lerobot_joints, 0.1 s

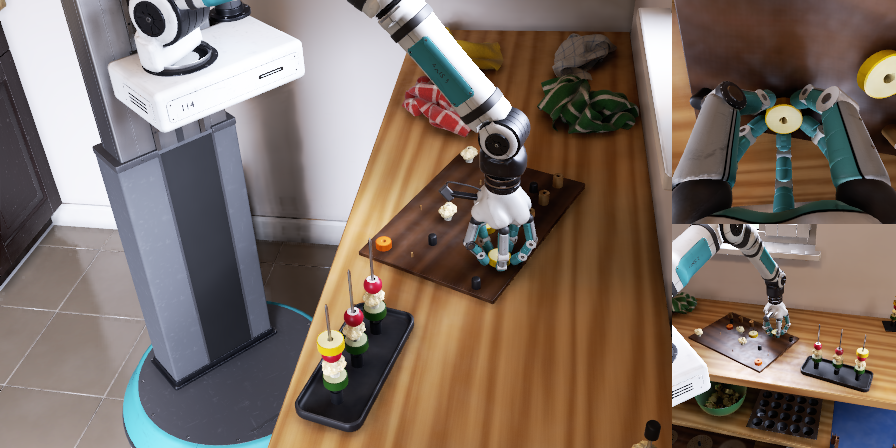R joints -26 63 74 0 42 -41, 634 279 846, 0 0 -100, 39 92 0, 37, tips 0 -27 147, 24 -8 148, 15 21 148, -16 21 147, -24 -8 147. Torso joints 780. Base. Camera 1431 -606 1797, -67 45 -59, 61 79 -8
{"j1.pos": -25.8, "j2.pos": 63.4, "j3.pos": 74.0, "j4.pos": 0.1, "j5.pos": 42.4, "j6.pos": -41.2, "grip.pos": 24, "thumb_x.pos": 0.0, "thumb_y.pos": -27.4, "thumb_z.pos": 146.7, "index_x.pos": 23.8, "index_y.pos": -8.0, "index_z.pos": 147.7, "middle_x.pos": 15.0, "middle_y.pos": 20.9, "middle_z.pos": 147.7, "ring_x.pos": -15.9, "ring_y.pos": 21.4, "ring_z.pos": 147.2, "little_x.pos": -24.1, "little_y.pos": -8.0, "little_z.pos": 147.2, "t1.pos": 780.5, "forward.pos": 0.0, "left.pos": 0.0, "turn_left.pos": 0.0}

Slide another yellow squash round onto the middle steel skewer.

{"j1.pos": -25.8, "j2.pos": 63.0, "j3.pos": 74.3, "j4.pos": 0.1, "j5.pos": 42.5, "j6.pos": -41.2, "grip.pos": 13, "thumb_x.pos": 0.0, "thumb_y.pos": -18.8, "thumb_z.pos": 144.3, "index_x.pos": 13.1, "index_y.pos": -4.5, "index_z.pos": 142.7, "middle_x.pos": 7.9, "middle_y.pos": 10.9, "middle_z.pos": 142.7, "ring_x.pos": -9.3, "ring_y.pos": 13.4, "ring_z.pos": 143.2, "little_x.pos": -16.2, "little_y.pos": -5.5, "little_z.pos": 143.1, "t1.pos": 780.5, "forward.pos": -0.1, "left.pos": -0.2, "turn_left.pos": 0.0}
